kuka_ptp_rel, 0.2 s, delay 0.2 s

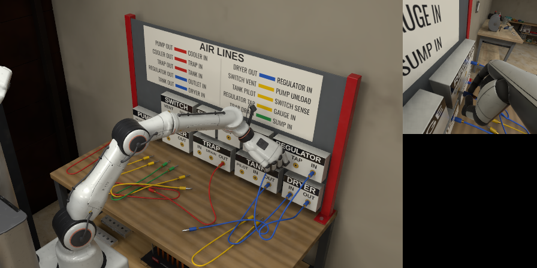R joints 17 34 70 -55 55 89, 802 -328 211, 46 -1 -89, -3 -100 -1, 0, tips 25 51 154, 26 78 157, 9 64 89, -14 61 79, -31 59 72. Torso joints 439. Base. Camera -509 -989 1251, 66 53 -53, 62 -78 0

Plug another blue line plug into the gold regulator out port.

PTP_REL {A1 -0.20, A2 0.89, A3 -1.57, A4 0.08, A5 0.76, A6 -0.62}
